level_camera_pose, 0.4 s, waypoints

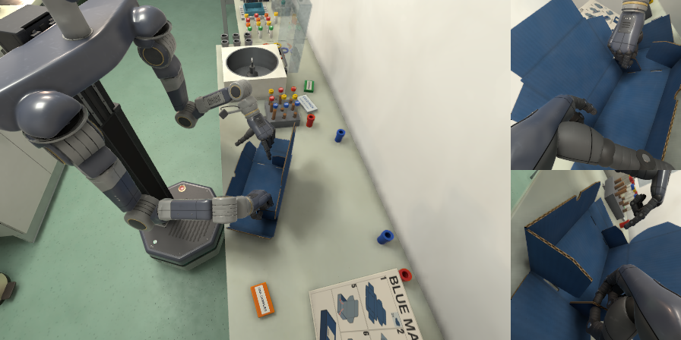R 26 797 370, 42 90 -15, 33 0 94, 0, tips 17 36 106, 20 50 106, 7 45 63, -10 43 56, -22 42 51. L 23 747 613, 11 98 -14, -61 18 77, 82, tips 80 26 96, 21 -98 125, 6 -44 74, -10 -40 66, -21 -39 60. Base. Camera 838, 0 82 57, 100 0 0
R506699343542590485533500594000t500500500i500500500m500500500r500500500l500500500 L506687403511598486439518577082t500500500i500500500m500500500r500500500l500500500 B500500500

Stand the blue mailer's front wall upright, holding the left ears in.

R506701343541590485533500594000t504519489i504484489m500499500l501500501 L507696403510598486440517578081t501502498
